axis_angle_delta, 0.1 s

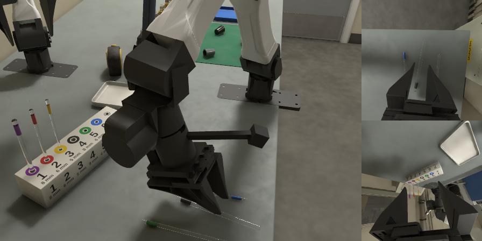R 240 -163 190, 36 41 -84, -77 64 -1, 75. L 443 258 38, 7 34 -94, 98 -20 0, 32. Camera 823 287 491, -77 -19 -61, -23 97 0

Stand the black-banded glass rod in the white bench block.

right position: 0.0 0.0 0.0
left position: 0.0 0.2 -1.1; rotation: 0.66 0.06 -0.75 0.8; gripper: 1.8
